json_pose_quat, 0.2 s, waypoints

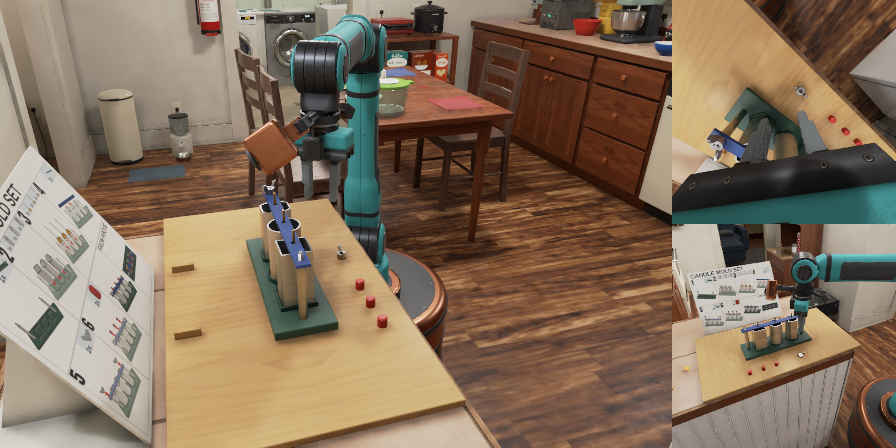R 645 -118 146, -1 -1 -100, 36 93 -1, 38. Base. Camera 1549 -106 537, -89 1 -45, 2 100 -1
{"arm": {"position": [0.645, -0.118, 0.146], "rotation": [0.002, -0.181, -0.983, 0.003], "gripper": 0.038}, "base": [0.000, 0.000, 0.000]}

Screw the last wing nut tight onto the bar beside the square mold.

{"arm": {"position": [0.650, -0.095, 0.122], "rotation": [-0.002, -0.082, -0.997, 0.002], "gripper": 0.039}}
